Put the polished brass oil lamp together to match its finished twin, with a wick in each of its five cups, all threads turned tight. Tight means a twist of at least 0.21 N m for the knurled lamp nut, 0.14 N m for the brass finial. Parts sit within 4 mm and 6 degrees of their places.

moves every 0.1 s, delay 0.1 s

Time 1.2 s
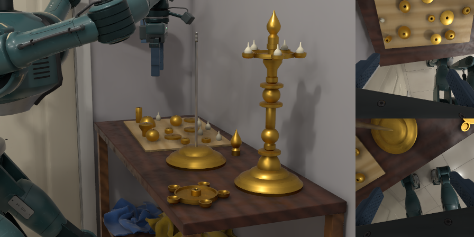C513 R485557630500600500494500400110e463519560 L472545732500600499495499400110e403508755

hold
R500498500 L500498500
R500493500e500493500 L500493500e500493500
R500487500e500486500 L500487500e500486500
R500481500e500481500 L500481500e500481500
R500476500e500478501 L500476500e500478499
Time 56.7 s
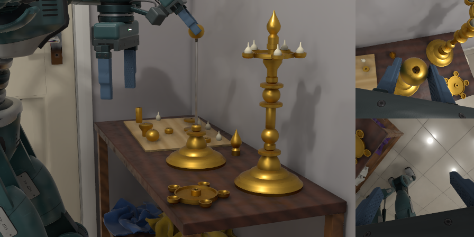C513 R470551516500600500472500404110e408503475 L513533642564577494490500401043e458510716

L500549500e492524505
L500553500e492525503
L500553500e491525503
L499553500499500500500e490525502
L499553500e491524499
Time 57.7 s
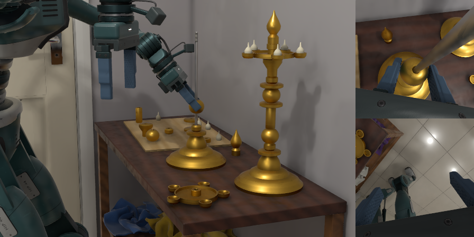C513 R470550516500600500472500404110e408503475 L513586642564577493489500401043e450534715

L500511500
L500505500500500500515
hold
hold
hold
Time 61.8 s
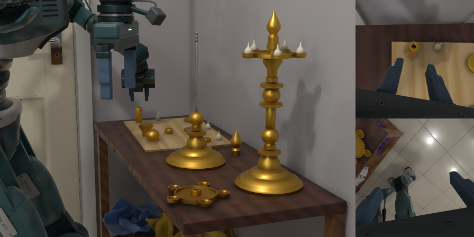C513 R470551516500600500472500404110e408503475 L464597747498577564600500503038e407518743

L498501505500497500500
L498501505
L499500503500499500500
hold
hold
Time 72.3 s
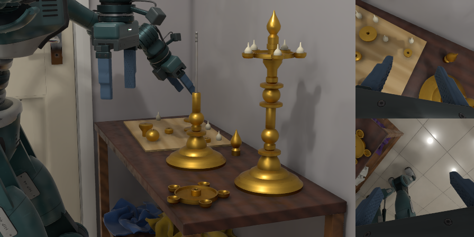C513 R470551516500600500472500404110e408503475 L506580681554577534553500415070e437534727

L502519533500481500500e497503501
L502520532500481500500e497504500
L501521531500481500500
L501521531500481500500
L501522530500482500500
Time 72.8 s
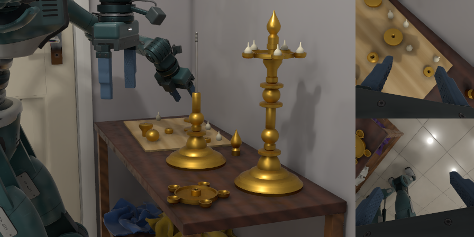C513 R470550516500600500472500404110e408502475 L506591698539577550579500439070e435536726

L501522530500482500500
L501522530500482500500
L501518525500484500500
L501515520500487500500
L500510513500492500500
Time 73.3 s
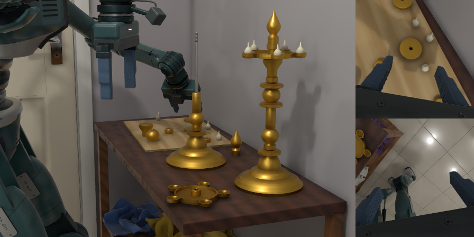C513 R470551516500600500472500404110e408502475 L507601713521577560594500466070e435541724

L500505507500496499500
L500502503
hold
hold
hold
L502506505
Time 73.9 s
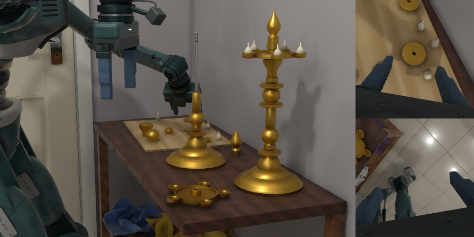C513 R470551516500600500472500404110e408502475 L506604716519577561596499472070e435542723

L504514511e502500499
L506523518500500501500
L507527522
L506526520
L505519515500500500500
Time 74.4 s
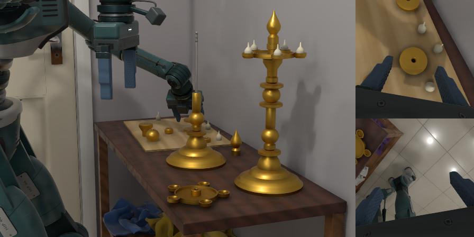C513 R470551516500600500472500404110e408503475 L509612723518577562596500472070e436543721

L503512509
L501507505
L501504502
hold
hold
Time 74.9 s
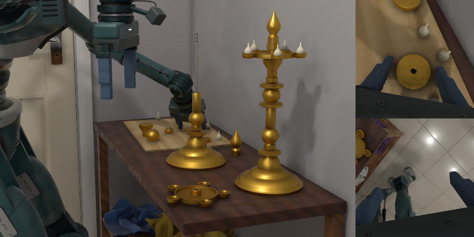C513 R470550516500600500472500404110e408503475 L510619728518577562596500472070e436545720

L500499499500500500460
L500499500500500500460
L500500500500500500460
L500500500500500500460
L500500500500500500490
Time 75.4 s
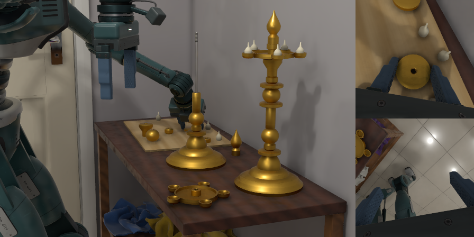C513 R470551516500600500472500404110e408503475 L510619728518577562596500472053e437545720

L500500500500500500490
L500500500500500500490
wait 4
L500490499
L500478498500501499500
L500465492500505499500
L500457484500509500500e495482516
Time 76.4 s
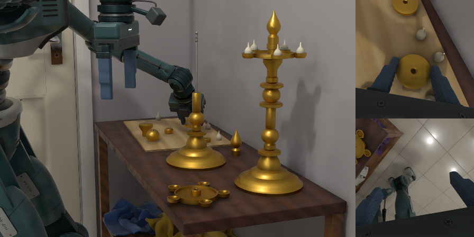C513 R470551516500600500472500404110e408503475 L510613727519577561596500471053e436543721

L501453475501513500500e497480515
L502454471501515500500
L502455469500516500500
L502455469500516500500
L501455468500517500500
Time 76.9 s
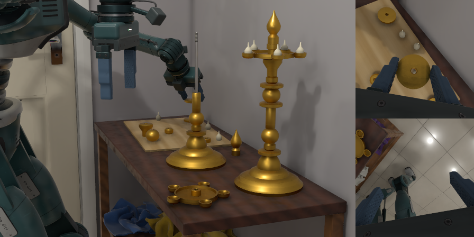C513 R470551516500600500472500404110e408503475 L511589713534577554585499447053e433534728

L501455468501517500500
L501455468501517500500e507483503
L502455468500516500500
L502455468500516500500
L501455468500517500500
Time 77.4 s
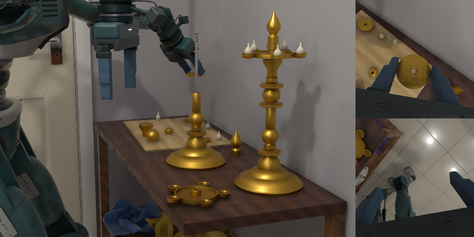C513 R470551516500600500472500404110e408503475 L512565696549576542565500424053e435527731

L501455468500517500500
L501456468500517500500
L501456467500516500500
L500456467500516500500
L500459464500517500500e519483489
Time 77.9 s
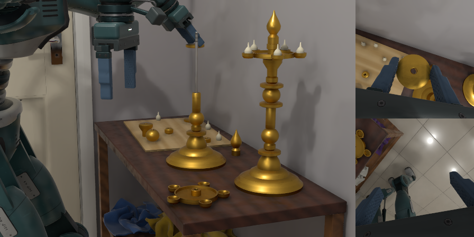C513 R470551516500600500472500404110e408503475 L513541679559577525539500408053e442520728

L500463461500518500500
L500471458500518500500
L500480455500518500500
L500491453500518499500
L499500453500517499500
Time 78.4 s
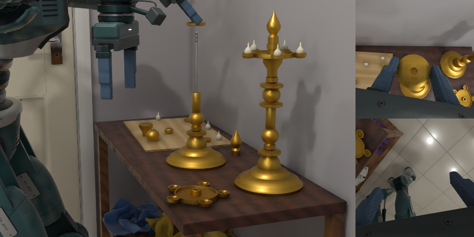C513 R470551516500600500472500404110e408503475 L513525657564577504507500400053e453514720

L499505462500513500500
L499506474499508500500
L499504487499504500500
hold
hold
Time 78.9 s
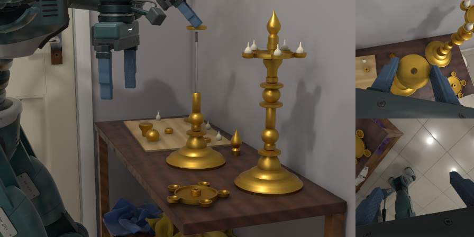C513 R470551516500600500472500404110e408503475 L513528642564577493489500401053e459516713

hold
L500501500
L501503501e499497502
L501504501
L500504501
L500505500
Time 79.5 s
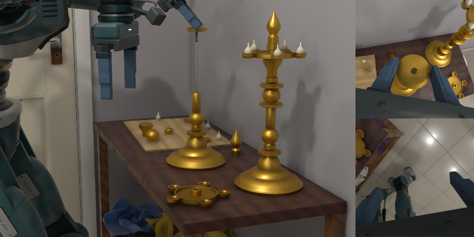C513 R470551516500600500472500404110e408503475 L513529642564577493490499401053e459515713

L500505500
L500504500
hold
hold
hold
L500509500
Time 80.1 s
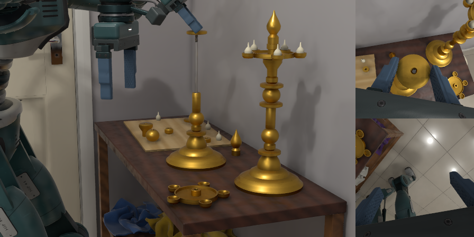C513 R470551516500600500472500404110e408503475 L513531642564577493490500401053e458516714

L500520500
L500534500
L500543500
L500550500
L500552500
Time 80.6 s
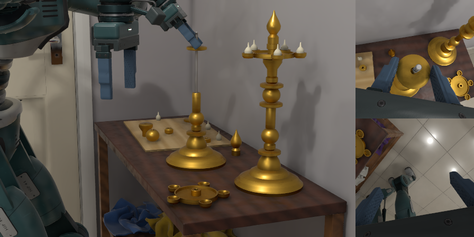C513 R470551516500600500472500404110e408503475 L513544642564577493490500401053e456523715

L500549500e488519503
L500542500
L500530501
L500520500
L500511500
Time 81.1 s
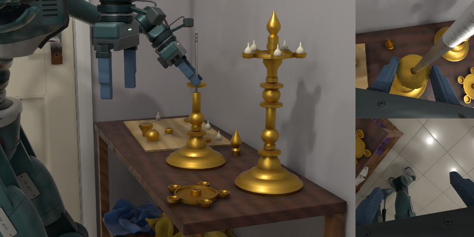C513 R470551516500600500472500404110e408502475 L513568642564576493490500401053e450533716

L500505500500500500518
hold
hold
hold
hold
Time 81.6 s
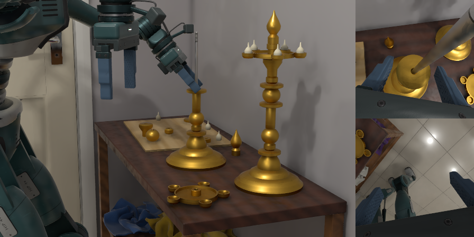C513 R470551516500600500472500404110e408502475 L513571642564576493490500401071e449535716

hold
L494493501
L487485502
L478476504500501500500
L472474508500503500488
L473490520500509500500
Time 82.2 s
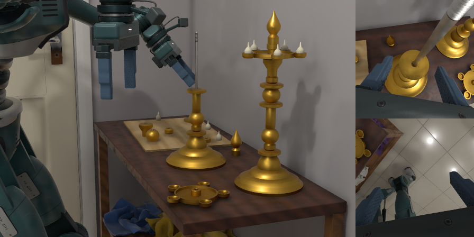C513 R470551516500600500472500404110e408502475 L508565643564577493489500401071e448533718

L478511531500515500500
L481523537500518500500
L483526537500519500500
L483526536500519500500
L483527537500518501500
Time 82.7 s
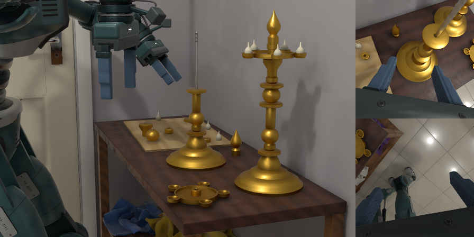C513 R470550516500600500472500404110e408502475 L496569658560576477464500407059e425524736

L483527537500518501500
L484526536500518500500
L485523534500517499500
L486522531500516499500
L487521530500515500500
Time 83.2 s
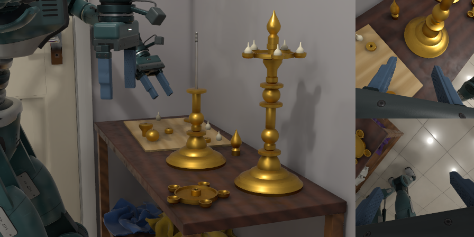C513 R470551516500600500472500404110e408502475 L487583677549577459436499423059e405512744

L487521530501514500500
L487521530501515500500
L485522531500516500500
L485522533500517499500
L487519527500514499500
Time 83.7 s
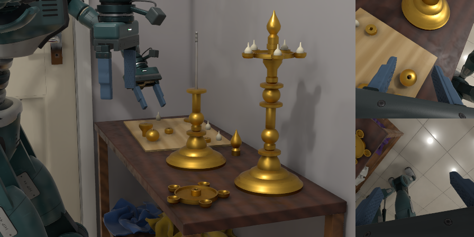C513 R470551516500600500472500404110e408502475 L479595694536577447418500443059e401510744

L491513519500510500500
L494508511500506500500
L497505507500504500500
L498504505500503500500
L498503505500502500500
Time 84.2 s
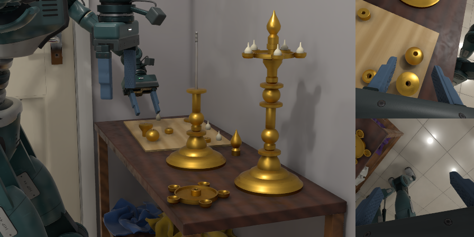C513 R470551516500600500472500404110e408502475 L474601703527577442409500458059e401511744

hold
hold
hold
L502507495
L504515489
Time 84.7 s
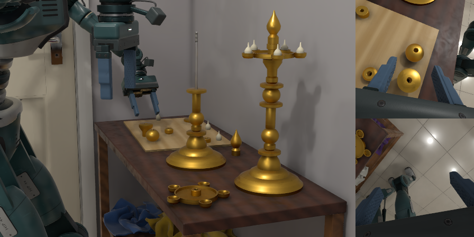C513 R470551516500600500472500404110e408502475 L474602705526576441409500460059e401512744

L507524482
L509529478e520520494
L508527479
L507520484501500500500
L503513490
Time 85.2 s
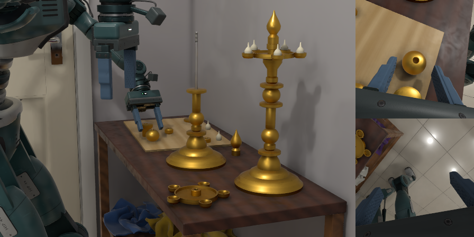C513 R470551516500600500472500404110e408502475 L477614696526576441408500460059e409520742

L502508494
hold
hold
hold
L500500500500500500460
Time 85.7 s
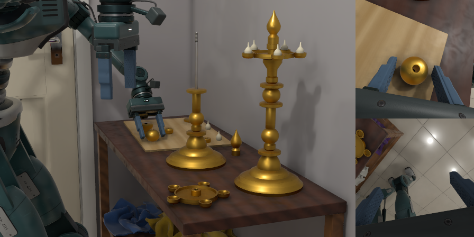C513 R470551516500600500472500404110e408502475 L478618693526577442408500460059e412523741

L500500500500500500460
L500500500500500500460
L500500500500500500460
L500500500500500500490
L500500500500500500490
L500500500500500500490
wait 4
L500488500
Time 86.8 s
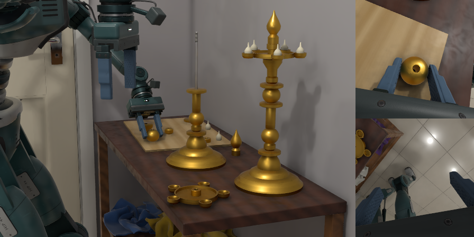C513 R470551516500600500472500404110e408502475 L478618693526577442408500460043e412523741

L501475498500499499500
L505461493499496499500
L509453487499492500500
L513449482499488500500
L514449478500486500500
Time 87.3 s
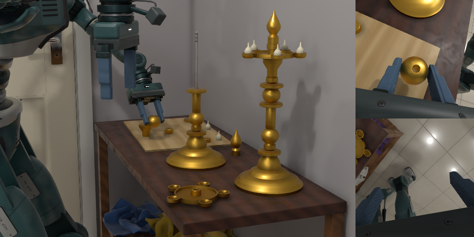C513 R470550516500600500472500404110e408502475 L480603690530577443411500454043e408516743

L514449477499485500500
L515449477499485500500
L515451478499485500500
L515450478500485500500
L515450477500485500500
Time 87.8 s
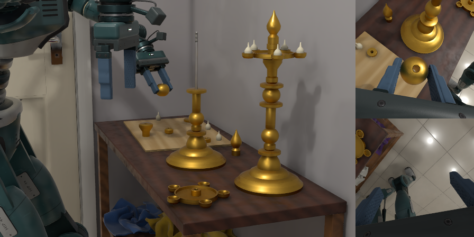C513 R470551516500600500472500404110e408502475 L488576679544577453426501432043e405509744

L515450477499485500500
L515450479499485500500e526498495
L514450479499485501500e532497493
L514451478500485500500e539496489
L515452477500485500500e545493485
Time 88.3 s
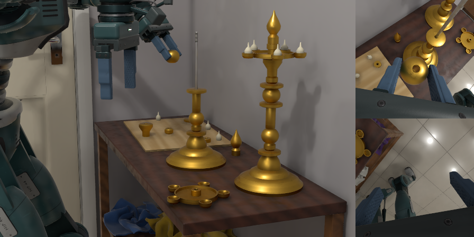C513 R470551516500600500472500404110e408503475 L497549667555577466447500415043e416508742

L518454475500484500500e552490479
L520458471500483500500e557486471
L522468465500483500500
L523480463499483500500
L519494468499487500500
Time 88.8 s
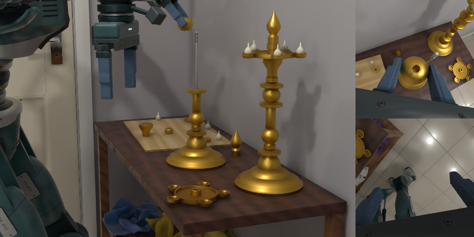C513 R471550516500600500472500404110e408503475 L507527652562577484475501403043e445502729

L513500477500492499500
L507502488500496499500
hold
hold
hold
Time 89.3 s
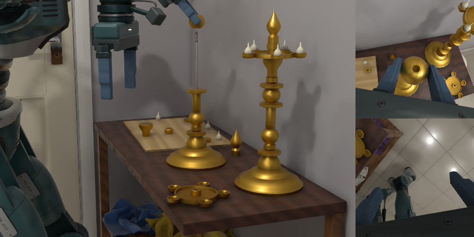C513 R470551516500600500473500404110e408503475 L513525642564576493489500401043e458501716

L499500500
L499502500
L500504501
L500505501
L500504500
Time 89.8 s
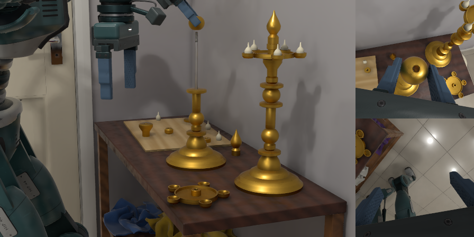C513 R470551516500600500472500404110e408503475 L513527642564576493489500401043e457502717

L499504500
L499504500
L500505500
L500505500
hold
